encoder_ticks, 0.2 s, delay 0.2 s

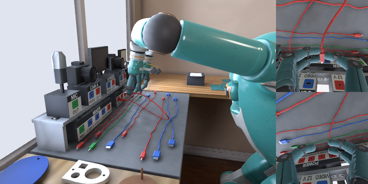R joints 130 57 -91 100 94 -79 -8, 557 -102 84, 19 -3 -98, 21 98 1, 29, tips 0 -24 130, 12 22 130, -12 22 131. L joints 128 54 -83 98 96 -83 -19, 551 69 113, 18 -2 -98, 1 100 -2, 7, tips 0 13 129, 12 -11 130, -12 -11 130. Torso joints 358. Base. Camera 308 833 346, 26 -93 -27, -96 -27 -1
3523,2699,1015,3187,3123,1154,1963,29,0,-24,130,12,22,130,-12,22,131,3508,2666,1101,3159,3140,1103,1830,7,0,13,129,12,-11,130,-12,-11,130,358,0,0,2048

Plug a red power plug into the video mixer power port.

3532,2750,1005,3276,3128,1120,2195,28,0,-24,130,12,22,130,-12,23,131,3463,2571,1081,3033,3100,1148,1787,0,0,-6,115,12,7,116,-12,6,120,358,0,0,2048
